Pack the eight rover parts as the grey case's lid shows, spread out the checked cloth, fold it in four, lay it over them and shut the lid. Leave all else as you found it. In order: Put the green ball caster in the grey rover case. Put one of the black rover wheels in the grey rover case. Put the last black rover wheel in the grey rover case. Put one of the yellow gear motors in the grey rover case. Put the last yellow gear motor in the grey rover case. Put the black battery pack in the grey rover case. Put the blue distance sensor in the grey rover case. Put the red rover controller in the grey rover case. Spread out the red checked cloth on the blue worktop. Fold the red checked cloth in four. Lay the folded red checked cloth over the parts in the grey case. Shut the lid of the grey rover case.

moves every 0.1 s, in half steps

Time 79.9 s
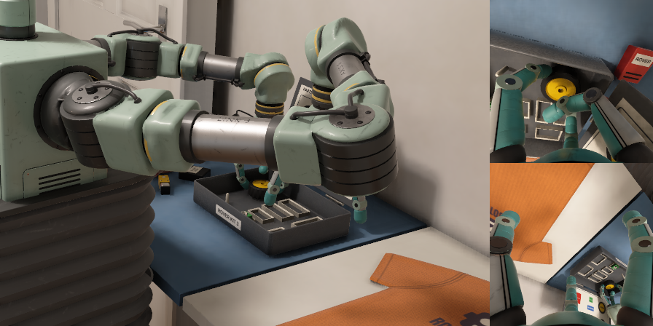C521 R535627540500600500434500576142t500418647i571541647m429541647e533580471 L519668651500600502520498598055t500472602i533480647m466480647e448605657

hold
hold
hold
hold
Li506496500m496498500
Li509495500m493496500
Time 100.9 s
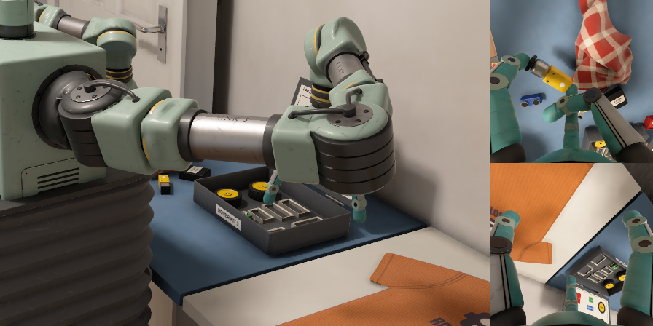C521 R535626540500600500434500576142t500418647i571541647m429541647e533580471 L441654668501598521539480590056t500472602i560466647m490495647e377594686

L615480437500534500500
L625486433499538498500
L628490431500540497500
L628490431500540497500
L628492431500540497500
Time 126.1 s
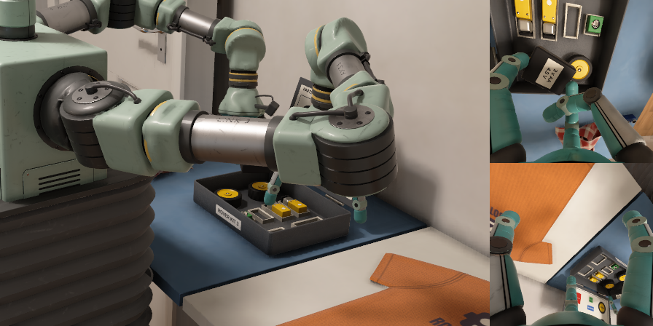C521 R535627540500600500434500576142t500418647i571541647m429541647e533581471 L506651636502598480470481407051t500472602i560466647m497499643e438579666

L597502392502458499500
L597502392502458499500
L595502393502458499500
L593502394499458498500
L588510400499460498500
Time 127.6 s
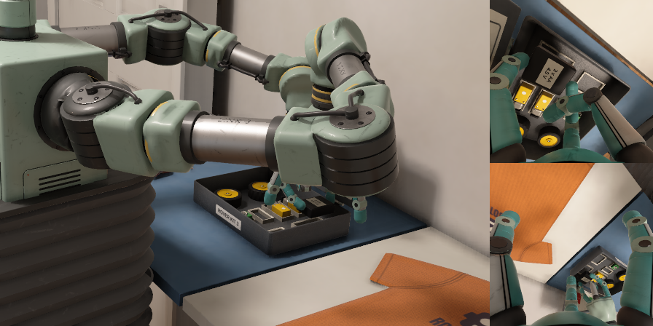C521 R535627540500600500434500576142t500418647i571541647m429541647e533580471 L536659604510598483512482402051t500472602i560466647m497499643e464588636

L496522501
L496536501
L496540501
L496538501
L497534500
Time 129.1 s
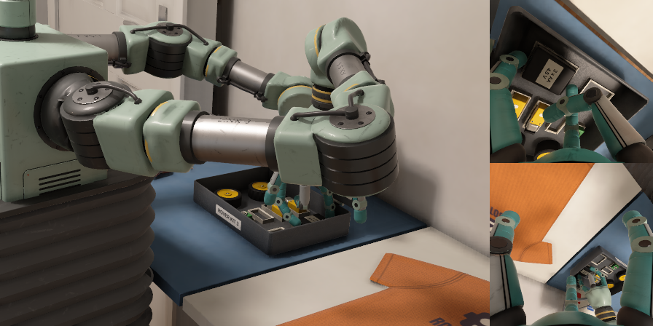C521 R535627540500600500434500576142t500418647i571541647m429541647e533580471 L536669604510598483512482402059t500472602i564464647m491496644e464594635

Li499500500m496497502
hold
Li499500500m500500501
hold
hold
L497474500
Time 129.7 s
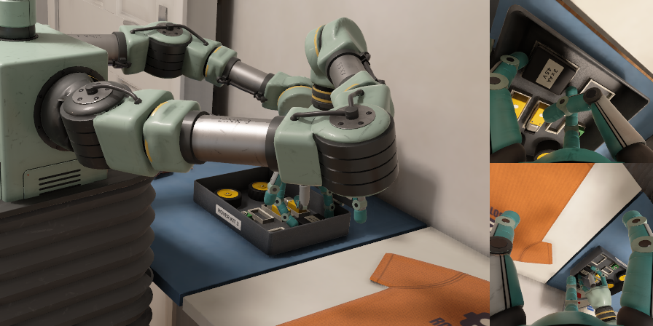C521 R535627540500600500434500576142t500418647i571541647m429541647e533580471 L536669605510598483512482402060t500472602i562464647m487493646e464595635

L493450500i501500500
L481420504500496500500m500499500
L460408510502492503500
L427422522506486505500
L394448531510482507500
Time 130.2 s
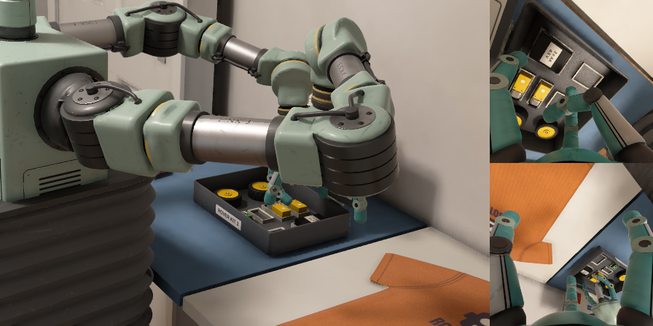C521 R535627540500600500434500576142t500418647i571541647m429541647e533580471 L530656606509598485516484403061t500472602i563464647m487492646e461585640

L371472541512478509500
L359486544512476509500
L354490545513474511500
L352494545513474511500
L352494545514474512500
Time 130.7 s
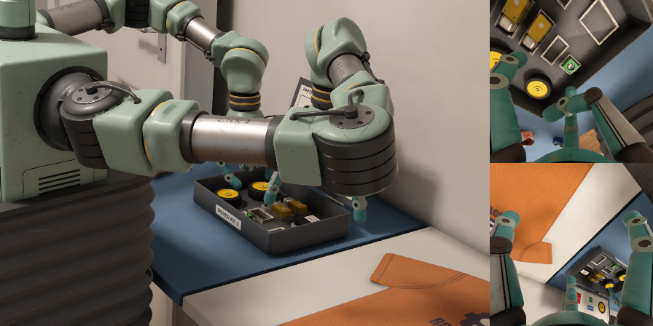C521 R535626540500600500434500576142t500418647i571541647m429541647e533580471 L505654615506600495532493406061t500472602i563464647m487492646e448575656

L352496545514474512500
L353496544514472512500
L353498544513472511500
L353500544513474511500
L354502545513474511500
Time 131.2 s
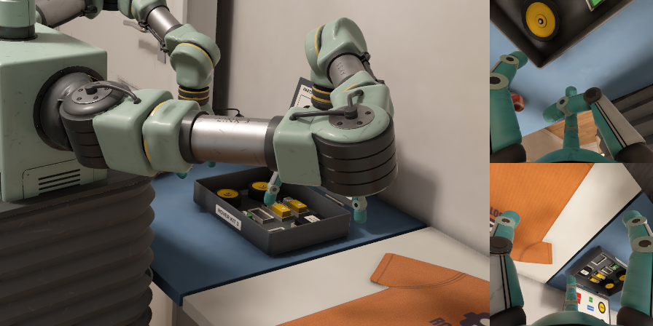C521 R535627540500600500434500576142t500418647i571541647m429541647e533581471 L478654624499600504548503412061t500472602i563464647m487492646e433570667

L354504545514474512500
L354506545514474512500
L354506545514474512500
L356506544513474511500
L360506543513474511500
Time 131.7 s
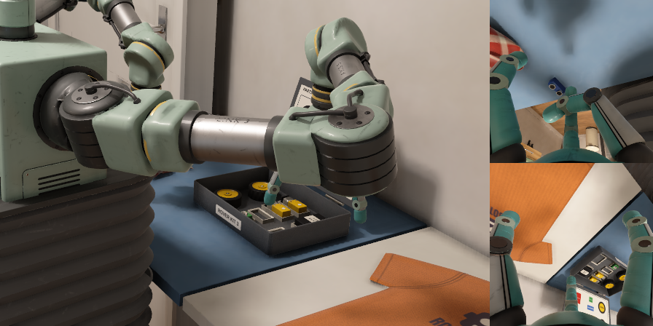C521 R535627540500600500434500576142t500418647i571541647m429541647e533581471 L451655633491599511562514423061t500472602i563464647m487492646e418567675

L371508538512476509500
L404522528509482508500
L439534518
L469532508
hold
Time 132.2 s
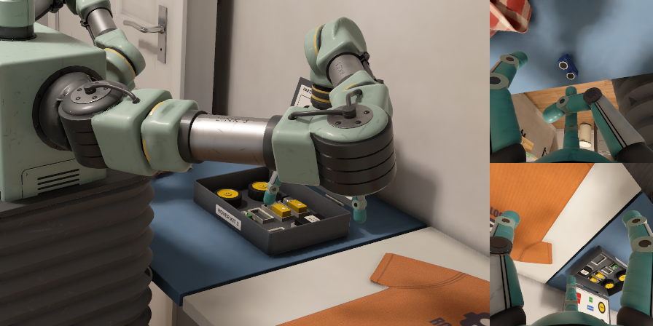C521 R535626540500600500434500576142t500418647i571541647m429541647e533581471 L436660638486598515568520429061t500472603i563464647m487492646e408570680

hold
hold
hold
Li495503500m494497499
Li487507502m495497499
Li487507502m495497499
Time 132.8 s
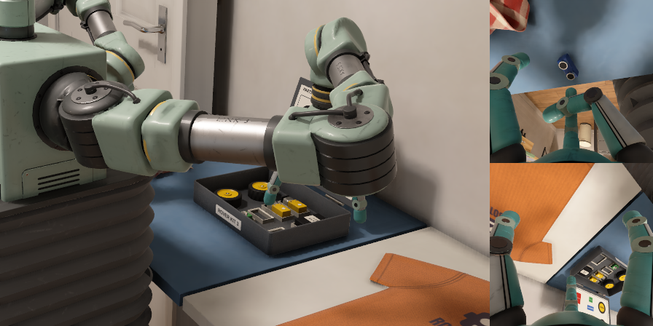C521 R535626540500600500434500576142t500418647i571541647m429541647e533581471 L436660638486598515568521430060t500472602i558467647m484490646e408571680

Li487507501m493496500
Li487507501m492496501
Li490506500m492496501
Li492505499m491495501
Li495503499m492495501
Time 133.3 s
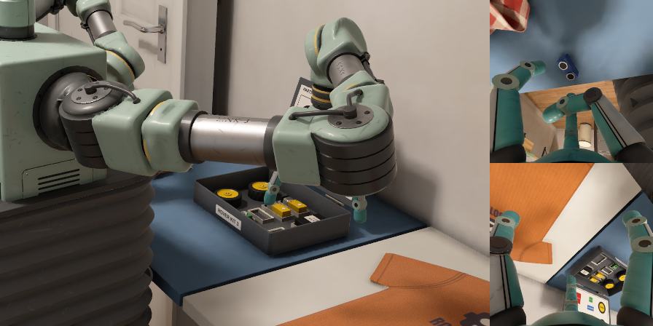C521 R535626540500600500434500576142t500418647i571541647m429541647e533581471 L436660638486598515568521430054t500472602i541477649m474485646e408571680

Li495502498m492495500
Li496502499m493496500
hold
hold
L498516501
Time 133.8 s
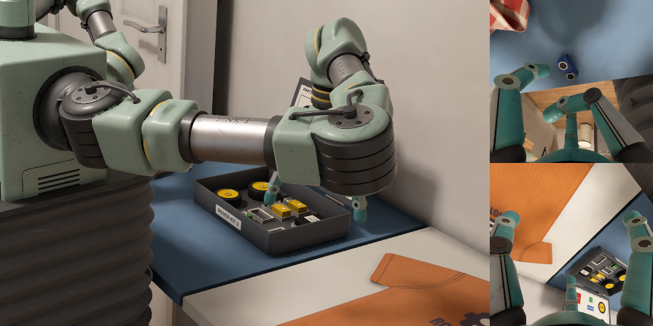C521 R535627540500600500434500576142t500418647i571541647m429541647e533581471 L436660638486598515568521430057t500472602i536479647m465480647e408571680

L498534501
L498552501e518534504
L498560501
L498558501
L497550500
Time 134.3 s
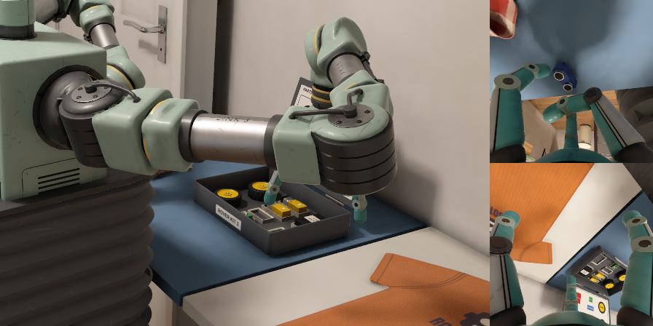C521 R535626540500600500434500576142t500418647i571541647m429541647e533580471 L436669638486598515568521430057t500472603i536479647m465479647e411577680

L497532500
hold
hold
L497500500
hold
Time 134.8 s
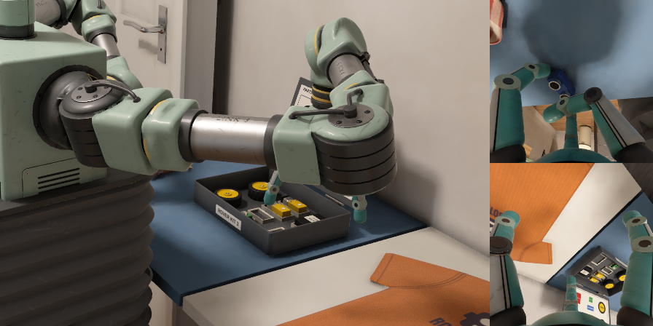C521 R535627540500600500434500576142t500418647i571541647m429541647e533580471 L436673638486598515568521430057t500472602i536479647m465479647e412580680

hold
Li492505499m508505500
Li492505500
Li492505500
Li494504500m506503500
Li491504499m508504500
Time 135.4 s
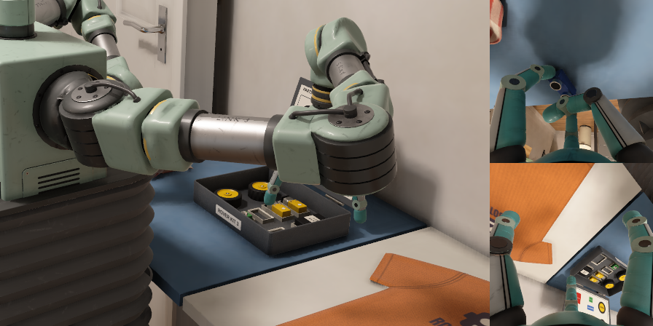C521 R535626540500600500434500576142t500418647i571541647m429541647e533580471 L436673638486598515568521430047t500472602i529484647m471484647e412580680

Li490504499m508503500
Li489504498m510503499
Li487504496m512504497
Li486504496m514504496
Li486503496m514503496
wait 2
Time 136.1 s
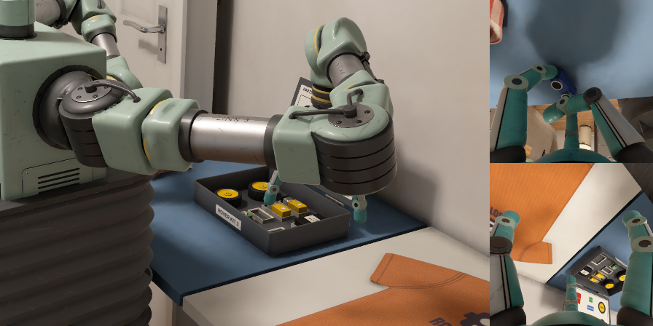C521 R535626540500600500434500576142t500418647i571541647m429541647e533580471 L436673638486598515568521430046t500472602i529485648m472485648e412580680

hold
hold
L499486498
L499470498
L499444498
L497426500
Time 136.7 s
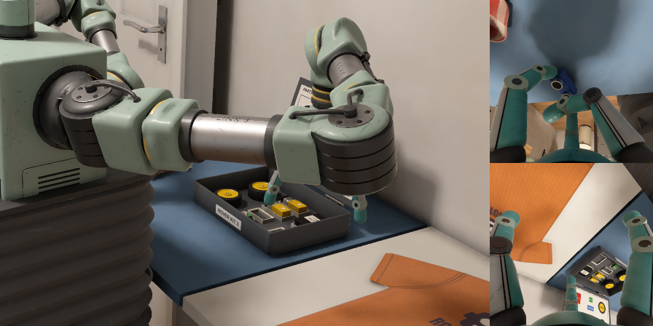C521 R535627540500600500434500576142t500418647i571541647m429541647e533580471 L436670638486598515568521430046t500472602i528485648m472485648e412577680

L497434500
hold
hold
hold
hold
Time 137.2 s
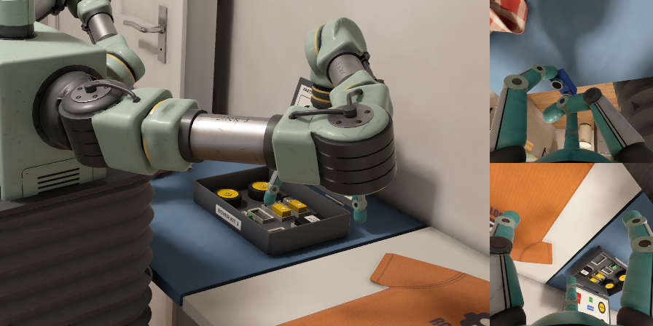C521 R535626540500600500434500576142t500418647i571541647m429541647e533580471 L436662638486598515568521430045t500472603i528485648m472485648e409571680

hold
L497476500
L503458498500504500500
L533450491500522500500
L566456481500544500500
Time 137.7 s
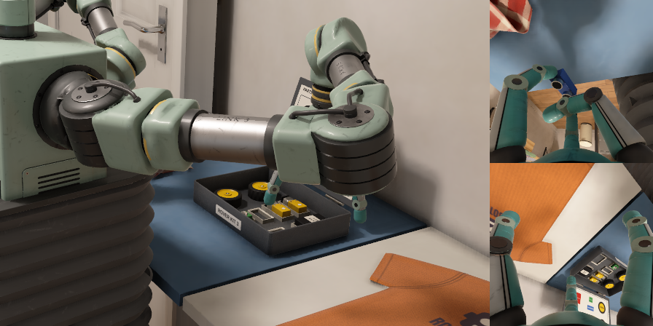C521 R535626540500600500434500576142t500418647i571541647m429541647e533580471 L437658638486598515566521428046t500472602i528485648m472485648e409568679

L599470472500564500500
L618480468500578500500
L628486465500584500500
L630490464500586500500
L632492463499588498500
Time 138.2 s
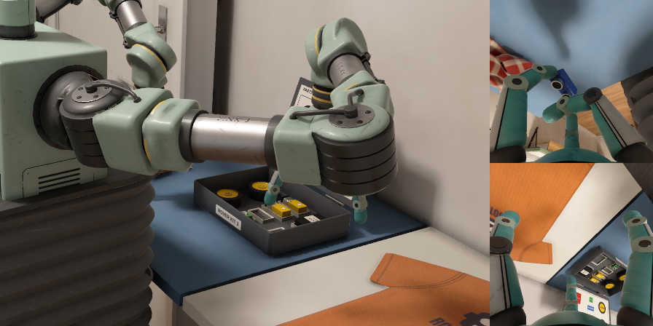C521 R535627540500600500434500576142t500418647i571541647m429541647e533580471 L458654632494598520527521406046t500472602i528485648m472485648e425562670

L630492464499588498500
L633494464499588498500
L633498464500588497500
L633502464500588497500
L631504466500590497500
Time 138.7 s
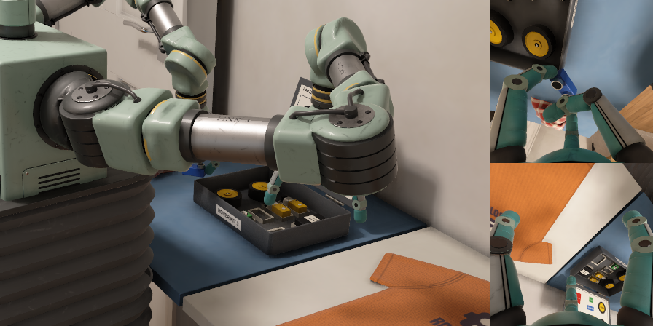C521 R535627540500600500434500576142t500418647i571541647m429541647e533580471 L483653625505598520472520406045t500472602i528485648m472485648e439561659

L631504466499590498500
L629504467499588498500
L623510469499582498500
L609518472500572497500
L575532480500552497500
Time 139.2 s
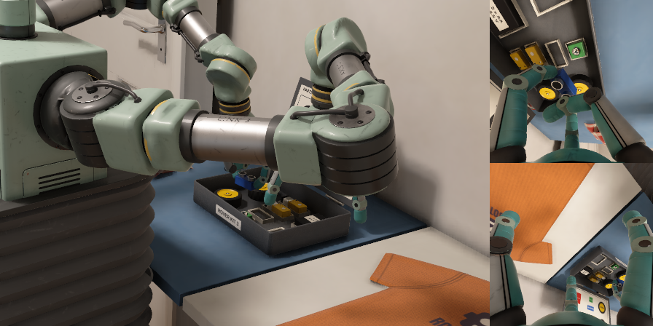C521 R535627540500600500434500576142t500418647i571541647m429541647e533580471 L508655619515598513427520434045t500472602i528485648m472485648e450565650

L542540489
L516536495
hold
L499508498500502500500
L497500500
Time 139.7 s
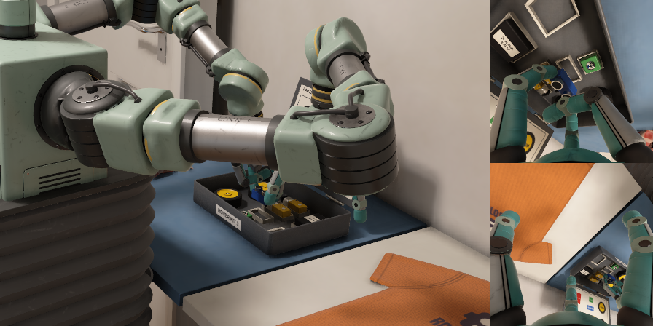C521 R535626540500600500434500576142t500418647i571541647m429541647e533580471 L514661617517598511419520444046t500472602i528485648m472485648e453571648

hold
hold
L497512502
L498524504
L496536505
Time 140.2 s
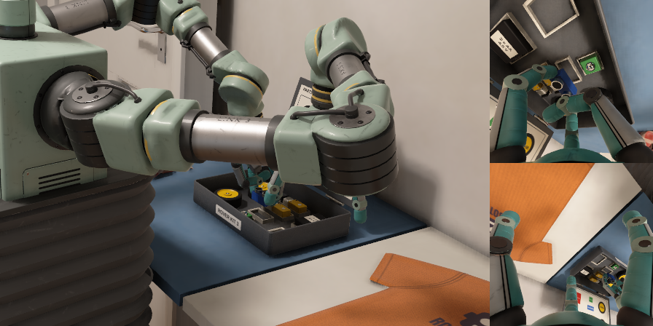C521 R535626540500600500434500576142t500418647i571541647m429541647e533580471 L514663617517598511419520444046t500472602i528485648m472485648e454572648

L497538502
L496536501
L497530500
hold
hold
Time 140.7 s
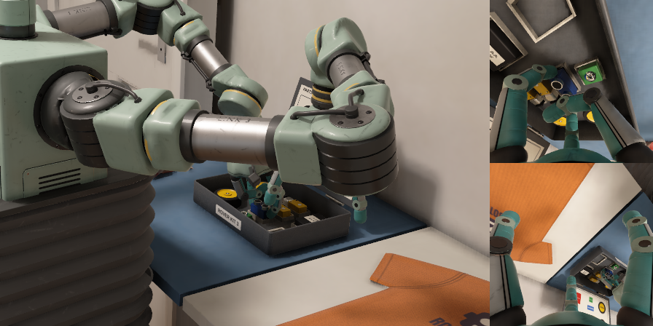C521 R535627540500600500434500576142t500418647i571541647m429541647e533580471 L514669618516598511419520444045t500472603i528485648m472485648e455576648

hold
L496500501i495501498
Li491501497
Li488501497
L497498500499502498500i495498498m496498500
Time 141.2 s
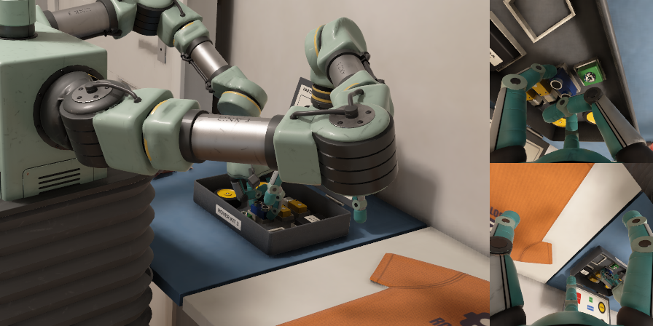C521 R535626540500600500434500576142t500418647i571541647m429541647e533580471 L513670618517598511419520444046t500472602i530485647m473485648e455576648

Li498497498m492496500
Li501496499m491496500
L497498500500500500500i506496500m493495500
Li510498502m500499500
Li504501501m504501500
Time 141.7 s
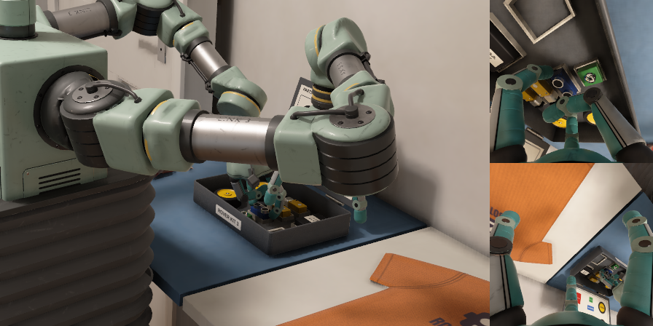C521 R535627540500600500434500576142t500418647i571541647m429541647e533580471 L513670618517598511419520445056t500472602i533481647m463480648e455577648

Li500501500
Lm503501499
hold
Li499500500
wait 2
L497474500
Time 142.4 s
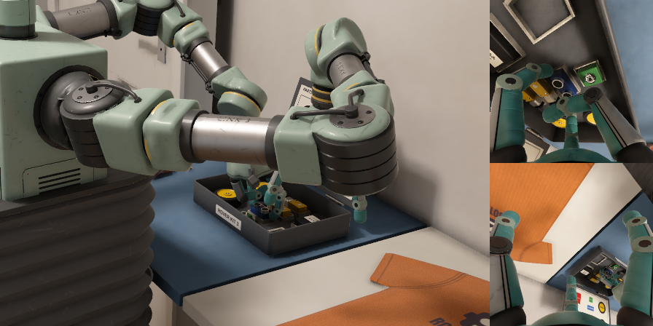C521 R535627540500600500434500576142t500418647i571541647m429541647e533580471 L513670618517598511419520445053t500472602i533482647m468482647e455577648

L497446502
L494408505500494500500
L487386512499484498500
L466388535496456498500i499499500
L447406559493426498500
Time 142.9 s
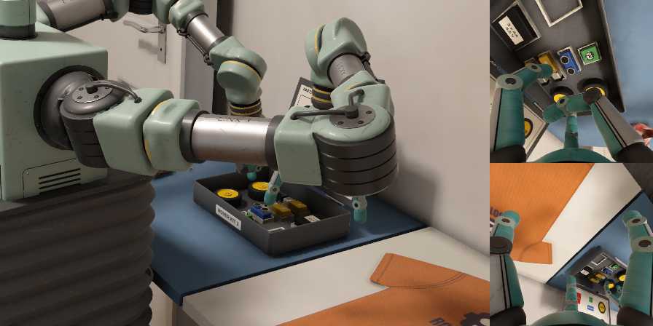C521 R535627540500600500434500576142t500418647i571541647m429541647e533580471 L511654620516598512426520436053t500472602i533481647m468482647e451566649

L428430581490400497500
L420448591488388497500
L416458594488382497500
L416464594488380497500
L416466594488380497500
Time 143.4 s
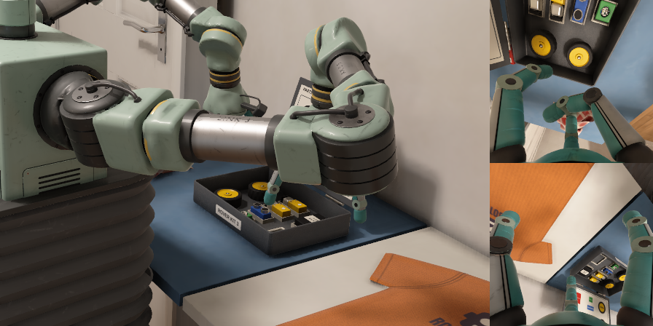C521 R535627540500600500434500576142t500418647i571541647m429541647e533580471 L497645637509599514487515402052t500472603i532481647m468482647e437560660

L414466596489380496500
L414464596489380496500
L414466596489380496500
L414464596488380497500
L415466597488380497500
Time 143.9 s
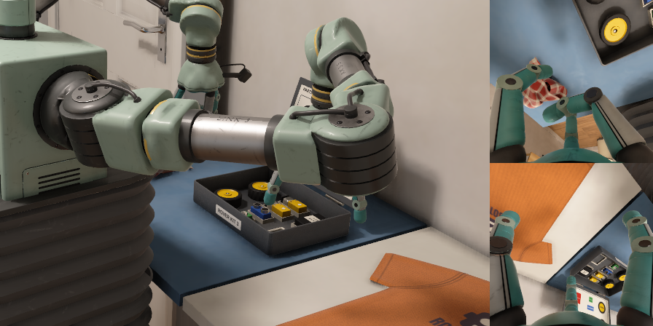C521 R535626540500600500434500576142t500418647i571541647m429541647e533580471 L482639655502599510560507420053t500472602i532481647m468482647e419558671

L415466597488380497500
L415466597489380496500e404500531
L416466592489384496500
L421468585490392497500
L432472573490408497500
